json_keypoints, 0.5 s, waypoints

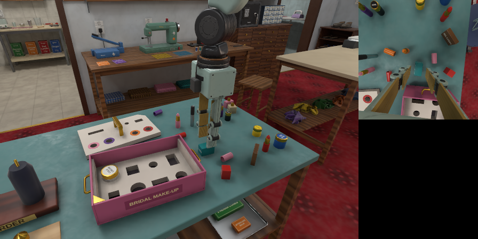R 701 381 74, 0 0 -100, -99 13 0, 53. Camera 228 739 478, 76 -41 -50, -47 -88 0
{"arm": {"points": [701.2, 381.0, 193.7, 737.4, 376.4, 73.7, 665.2, 385.6, 73.7]}}

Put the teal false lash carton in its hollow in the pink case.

{"arm": {"points": [701.1, 380.9, 168.2, 732.3, 376.4, 48.3, 670.2, 385.3, 48.2]}}
